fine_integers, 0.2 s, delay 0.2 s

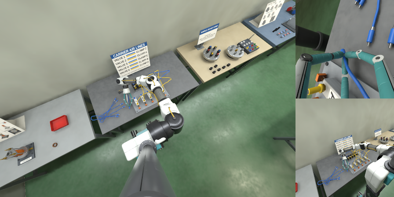R 426 2 41, -74 26 -62, 58 -20 -79, 2, tips 0 -9 199, 5 3 200, -6 4 200. Base. Head -28 69. Camera 28 -31 1139, 32 -17 -93, -46 -89 0
42592,242,4118,-18911,-13419,6548,247,0,-934,19940,541,340,19980,-588,413,20002,0,0,0,-4821,12000

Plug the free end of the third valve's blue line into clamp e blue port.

42534,244,5309,-18833,-13370,6562,993,0,538,19439,-1253,-691,19177,1208,-714,19196,3,1,0,-4819,12000
